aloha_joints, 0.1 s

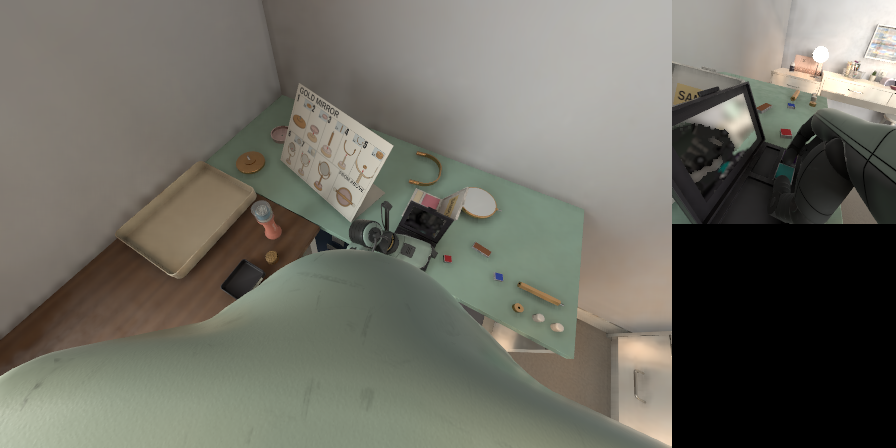R joints 6 -10 127 -52 -98 96, 418 -215 10, 36 -30 -88, -37 -92 16, 9, tips 22 36 129, 24 74 131, 8 54 76, -13 51 67. Torso joints 517. Base. Camera 94 10 719, 47 7 -88, 15 -99 0
[0.098, -0.181, 2.220, -0.910, -1.717, 1.680, 0.08, 0.022, 0.036, 0.129, 0.024, 0.074, 0.131, 0.008, 0.054, 0.076, -0.013, 0.051, 0.067, 0.517, 0.000, 0.000, 0.000]

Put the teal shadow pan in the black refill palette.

[0.098, -0.181, 2.220, -0.909, -1.717, 1.679, 0.05, 0.022, 0.037, 0.128, 0.024, 0.072, 0.130, 0.008, 0.053, 0.077, -0.013, 0.051, 0.067, 0.517, 0.000, 0.000, 0.000]
